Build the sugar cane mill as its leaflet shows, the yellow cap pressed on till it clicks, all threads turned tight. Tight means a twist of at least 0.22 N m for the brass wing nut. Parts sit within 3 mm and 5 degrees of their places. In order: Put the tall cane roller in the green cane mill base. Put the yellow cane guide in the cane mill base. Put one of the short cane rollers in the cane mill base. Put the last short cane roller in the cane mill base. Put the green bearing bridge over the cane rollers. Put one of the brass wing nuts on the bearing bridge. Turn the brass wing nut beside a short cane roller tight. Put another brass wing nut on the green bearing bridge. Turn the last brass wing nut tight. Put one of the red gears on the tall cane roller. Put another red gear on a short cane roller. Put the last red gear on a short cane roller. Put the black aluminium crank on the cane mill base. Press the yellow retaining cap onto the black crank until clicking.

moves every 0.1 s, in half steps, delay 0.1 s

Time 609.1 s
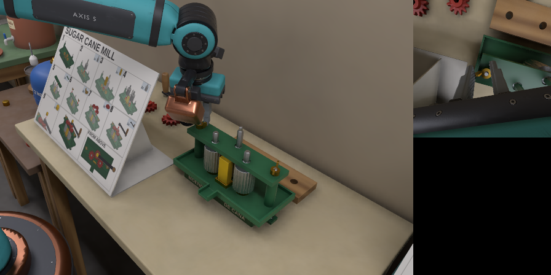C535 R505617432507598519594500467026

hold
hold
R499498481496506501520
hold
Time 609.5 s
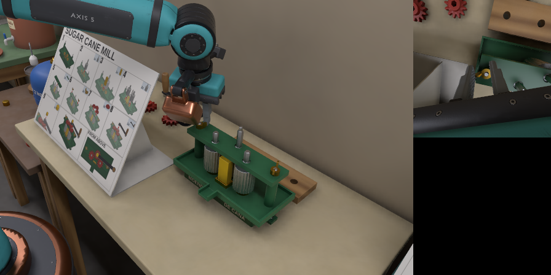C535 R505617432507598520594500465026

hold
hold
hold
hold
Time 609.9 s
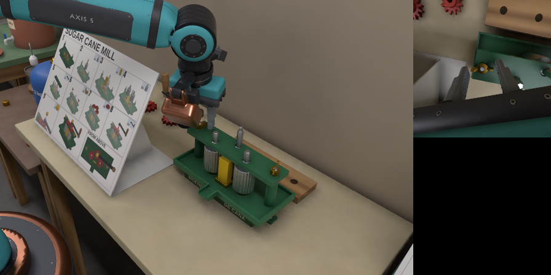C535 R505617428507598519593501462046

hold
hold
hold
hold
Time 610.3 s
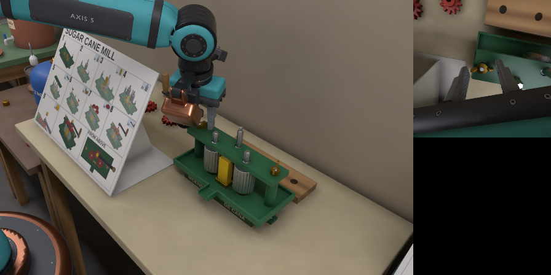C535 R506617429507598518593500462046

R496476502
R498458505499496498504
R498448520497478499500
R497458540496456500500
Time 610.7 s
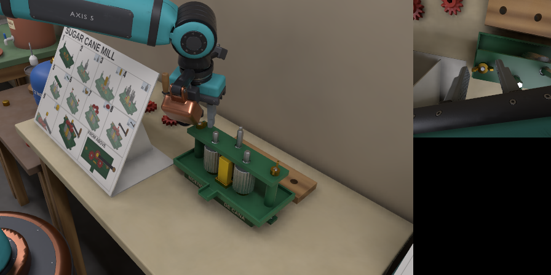C535 R505614430507598518593500463050

R497486561492434501500
R499514571490420501500
R500534578490414500500
R499540578490412499500
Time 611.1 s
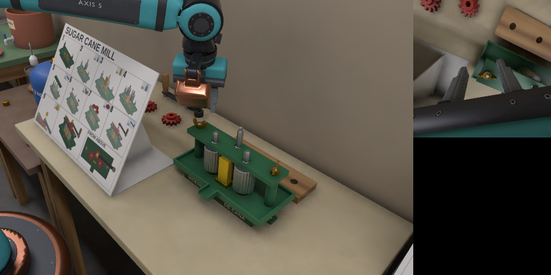C535 R506612439501599515600500497050

R500542578490412498500
R500542577490412496500
R500542579491412495500
R502544579492412494500
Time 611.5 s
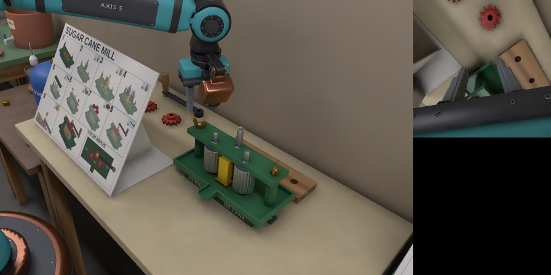C535 R506619451496600508589500545050

R502544580493412492500
R502544577494412491500
R503556572496420490500
R503568562495430491500
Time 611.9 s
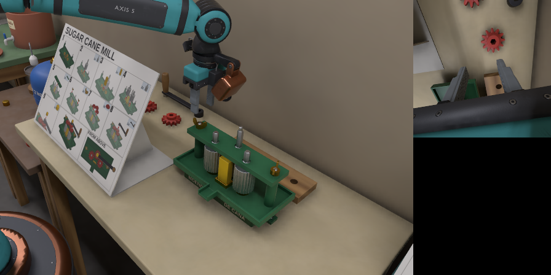C535 R507626463497600502558500582050

R501572542498454494500
R500566522498474496500
R498544510
hold
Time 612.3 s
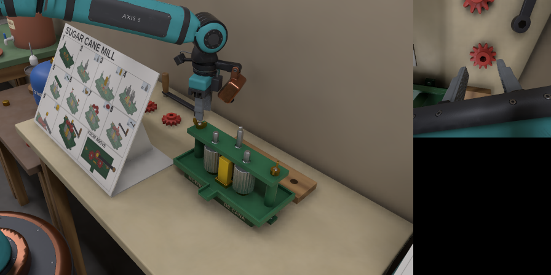C535 R507638470500600500535500594050

hold
R497498499
hold
hold
hold
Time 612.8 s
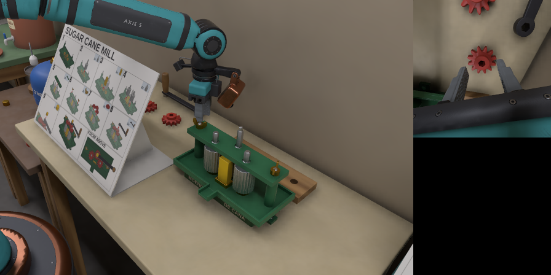C535 R507640470500600500534500594050

R500512500
R500526500500498500500
R502538499
R499538498
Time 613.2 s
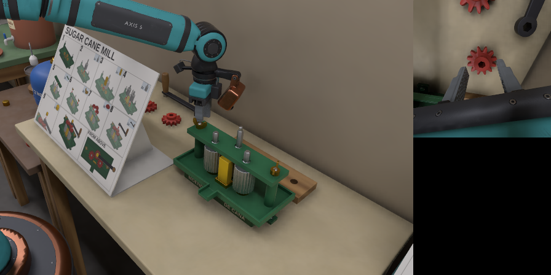C535 R508643470500600500534500594050

R499526498
hold
hold
hold
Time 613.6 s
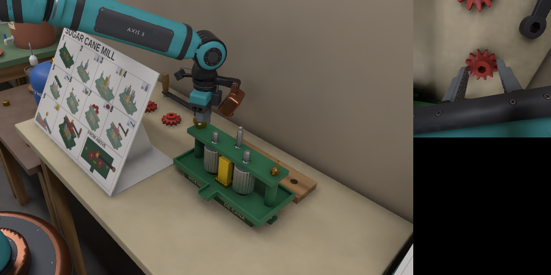C535 R508647470500600500533500594050

R498498501500500500460
R498498501500500500460
R498498501500500500461
hold
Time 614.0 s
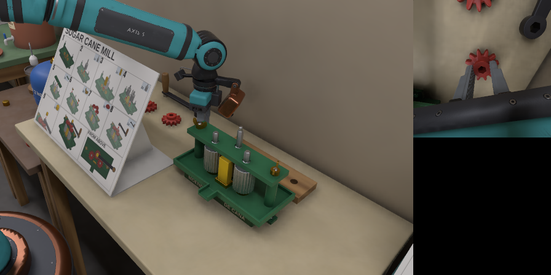C535 R508647470500600500533500594027

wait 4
R497476499
R498454494
R505424477
R512404455502498499500
R523398428
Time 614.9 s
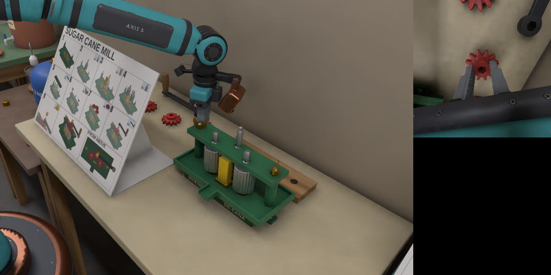C535 R508640468500600500533500594027

R529400407500496500500
R533406395
R534408391497496499500
R536408388497496499500
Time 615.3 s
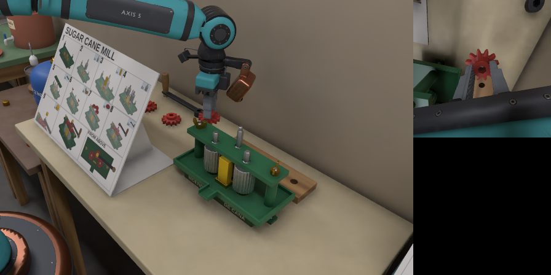C535 R513625454499600501532500595027

R534408387
R535408388500496500500
R533410388500496500500
R534410390500496500500
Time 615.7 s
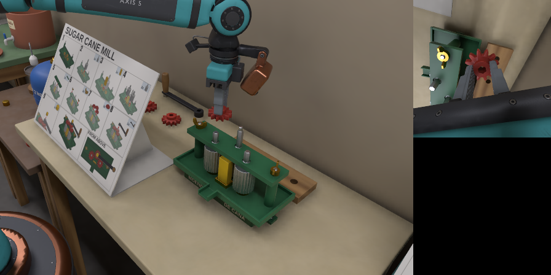C535 R519610437500600501530500595027

R535412391498496501500
R534428393
R530452399498496501500
R520490427
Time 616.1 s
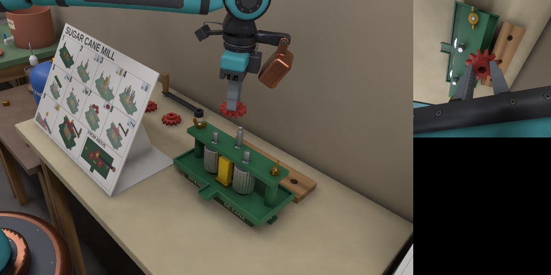C535 R525598419499600500528500596027

R511520459
R502526485
hold
R498504499
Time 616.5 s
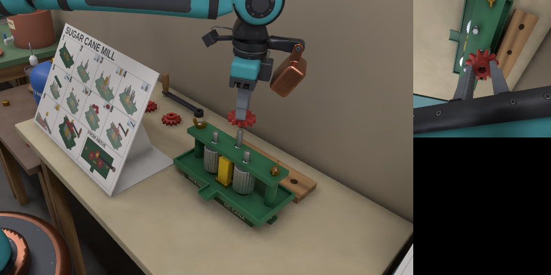C535 R527600412499600500527500596027

hold
hold
hold
R496508501
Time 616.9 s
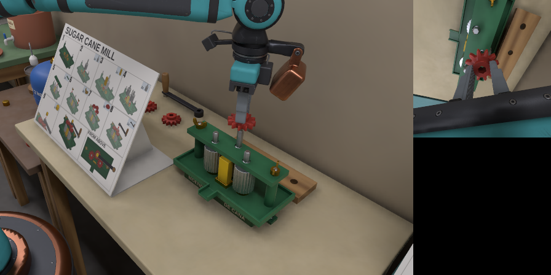C535 R527601412499600500527500596027

R496520501499502498500
R496534501
R498540501
R498544501
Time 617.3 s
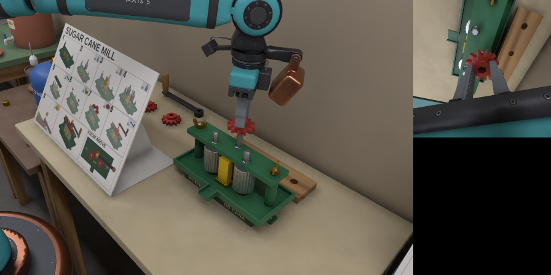C535 R527605412500600500528500596027

R498546501
R496546501
R496540501
R496526501
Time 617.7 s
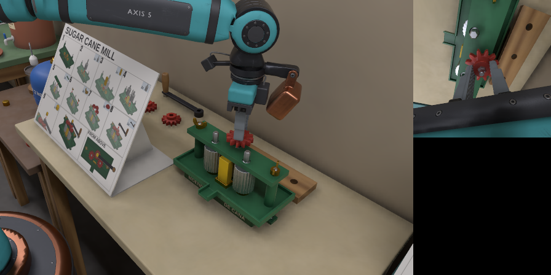C535 R527613412500600500528500596027

R498512501
hold
hold
R498498501500500500511
hold
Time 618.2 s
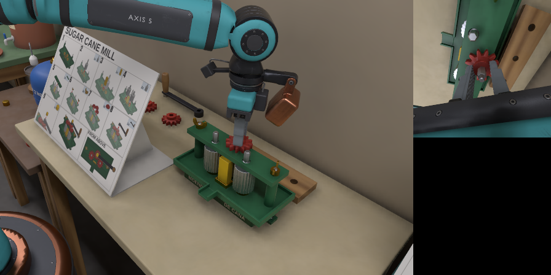C535 R527615412500600500528500596027

hold
hold
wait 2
R496478501
R496454501500502500500
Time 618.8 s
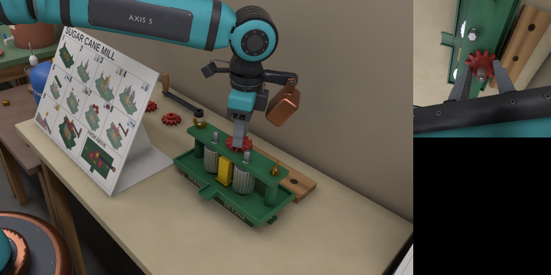C535 R527615412499600500528500596038

R492422509500506500500
R487408518500512500512
R469436549499532498500
R452478578499554496500
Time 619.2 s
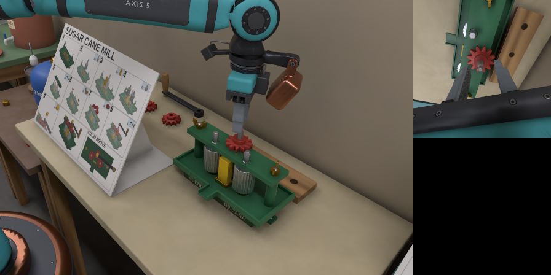C535 R526603414500600500534500594050

R437520603498570494500
R430540613497578493500
R428548614496580493500
R427550613496580495500
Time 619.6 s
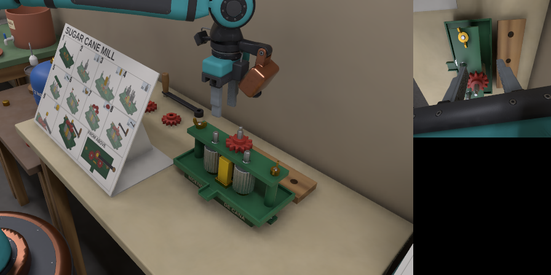C535 R516608431503600497568500573050

R426550615494582497500
R426550616494582498500
R427550617494582498500
R425550617495580497500
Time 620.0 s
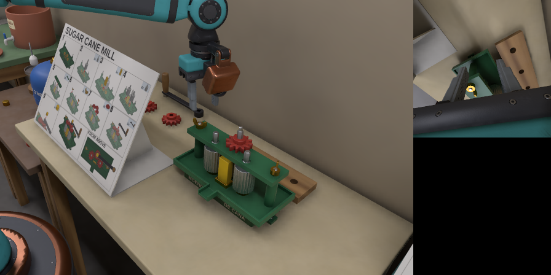C535 R505616450503600492593500536050

R425550615494580498500
R424550614494580500500
R424550616494580501500
R426552615494580502500
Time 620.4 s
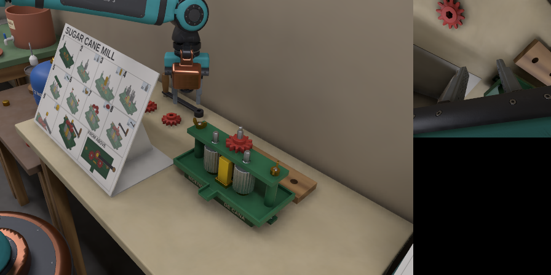C535 R493625468500599488600500493050

R433562601496570502500
R446572583496558503500
R465574552499538502500
R481566529
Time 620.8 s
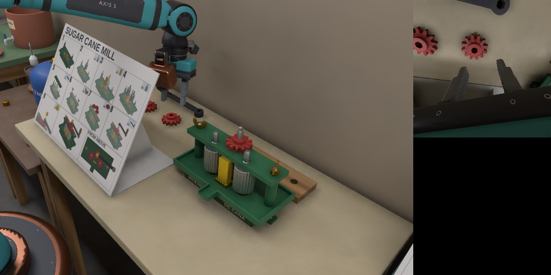C535 R484636482495599486591499459050

R491542510
R496520502
hold
hold
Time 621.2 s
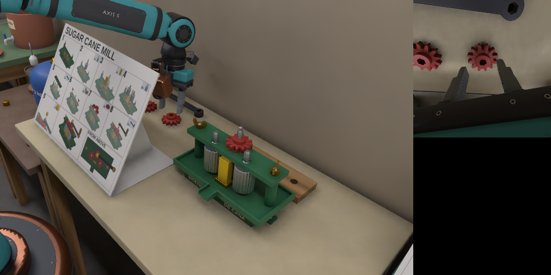C535 R483641484494599486590500456050

hold
hold
R497498499
hold
R499500498
R499498498
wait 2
R499508498
R498518496
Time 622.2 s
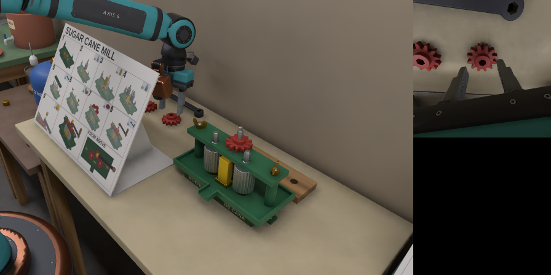C535 R483641484494599487590500457050

R498526496
R499526498
R499518498
hold
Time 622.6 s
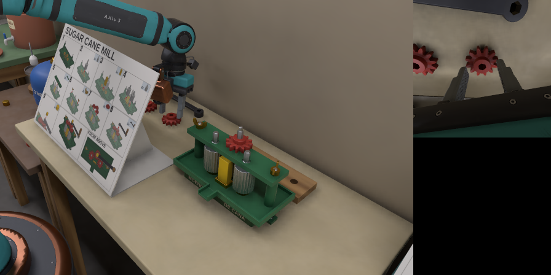C535 R483646483494599487590500457050

hold
hold
R497498499500500500460
R497498499500500500460
R498498501500500500460
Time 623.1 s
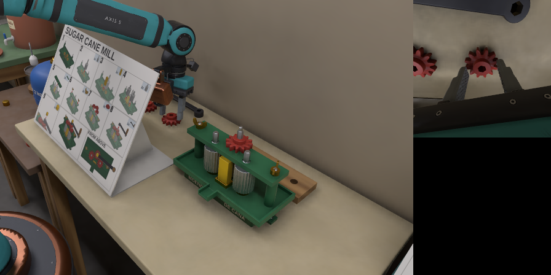C535 R483646483494599487590500457028

R500498500500500500472
hold
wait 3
R499480498
R502458495500498500500
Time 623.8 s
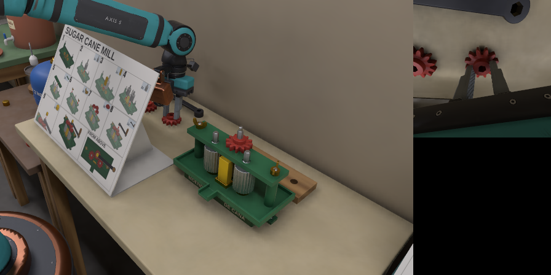C535 R484646483493599487590500457027

R515432480500492500500
R530416461500486500500
R550414437500478500500
R565420421500472500500
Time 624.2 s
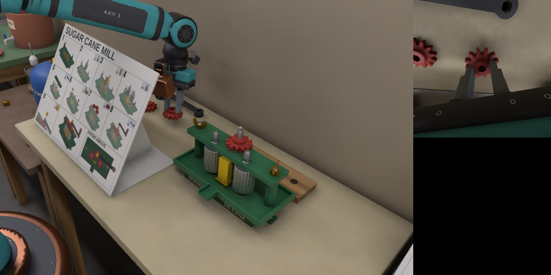C535 R486637480494599486592500461027

R575428409499468498500
R578432406499466498500
R578434402499464498500
R577432399499464498500
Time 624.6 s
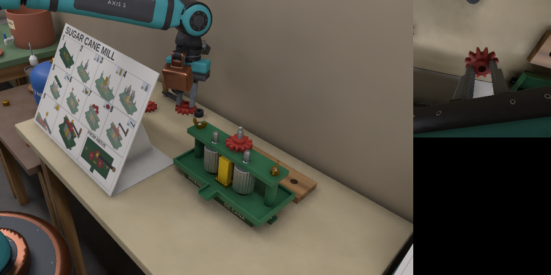C535 R498625466496599486597500477027

R574432397500464498500
R571434396500464498500
R565434393498464498500
R560434390498464500500
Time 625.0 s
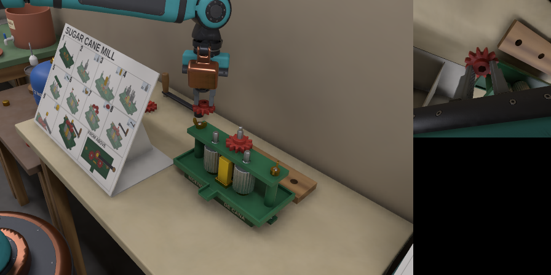C535 R510615450499599486600500497027

R555432388498464500500
R551432386500466498500
R545432384500466498500
R541434383498466498500
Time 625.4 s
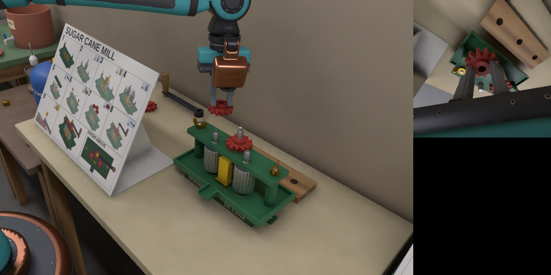C535 R520605432502599486599501517027

R539434381498464500500
R537440381498464500500
R534460383498466499500
R530486390499468497500
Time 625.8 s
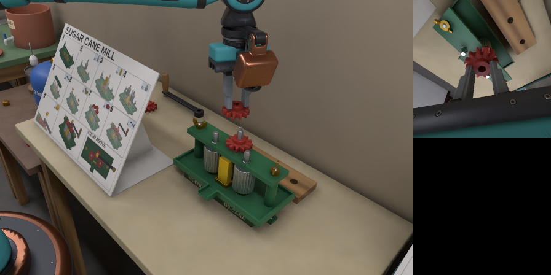C535 R526596413504599487594501535027

R524526415499476497500
R516556441498482499500
R508570471
R502564488
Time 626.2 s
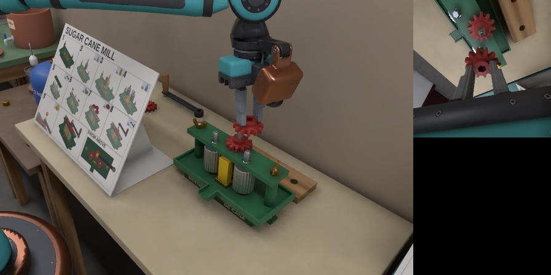C535 R530600399507599487588500548027

R497540496
hold
hold
R497498501
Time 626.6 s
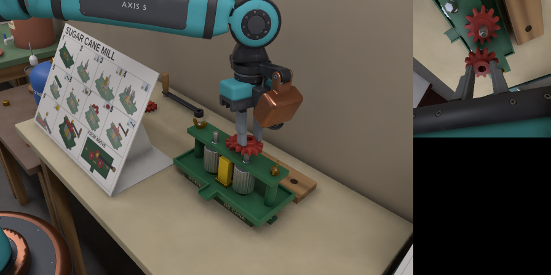C535 R531607398507599487587501549027

hold
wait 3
R496494503
hold
hold
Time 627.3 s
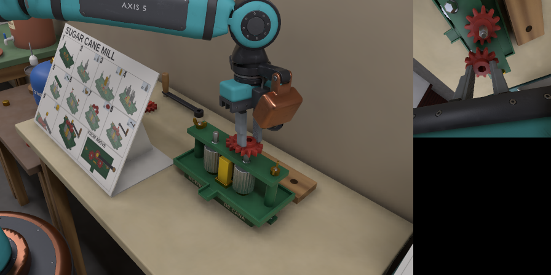C535 R531607399507599487587501549027

R497504501
R499516502
R499526502
R497530501
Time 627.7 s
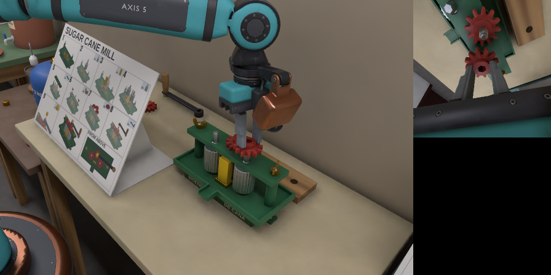C535 R531609399507599487587501549027

R497532501
R497530501
R497520501
hold
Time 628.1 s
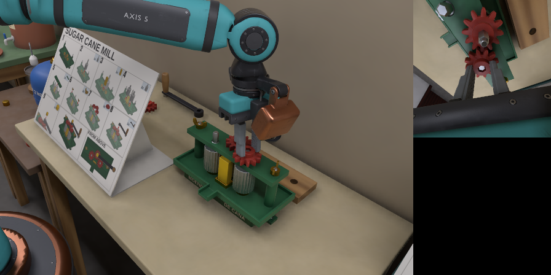C535 R531615399507599486587501549027

hold
hold
R497500501500500500511
hold
hold
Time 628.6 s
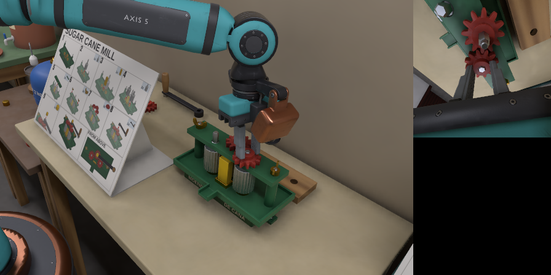C535 R531615399507599487587501549038

hold
hold
R497496501
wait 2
R497476501
R495456504
R487432523503496502500
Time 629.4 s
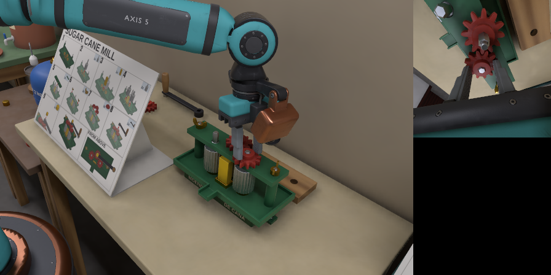C535 R531614399507599487587501549038

R478424545505490503512
R463444578509482505500
R452476604510476506500
R445506621511472509500
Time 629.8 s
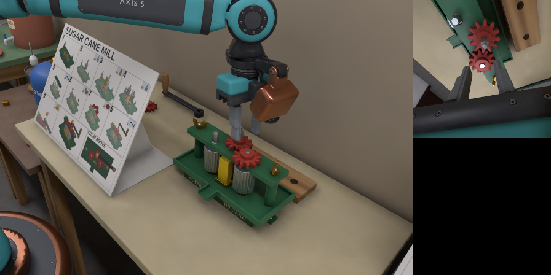C535 R527604406506599490584501554038

R441522629512472510500
R439532629513472512500
R437532629513472513500
R434532628512470513500
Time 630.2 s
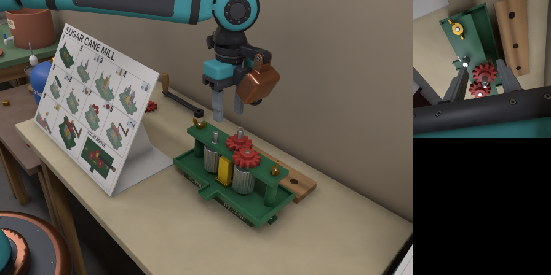C535 R519608426501600496575501566050

R432532628512470514500
R428534626511470514500
R426534623511470515500
R421534620510470515500
